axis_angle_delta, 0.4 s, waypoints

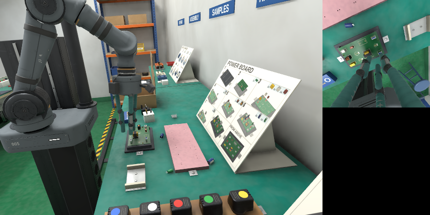R 128 362 71, 10 -9 -99, 94 34 7, 30. Base. Camera 775 440 396, -93 7 -36, 10 99 -7

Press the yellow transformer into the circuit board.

position: 0.1 0.0 -1.1; rotation: -0.56 0.45 0.69 0.1
base: 0.0 0.0 0.0
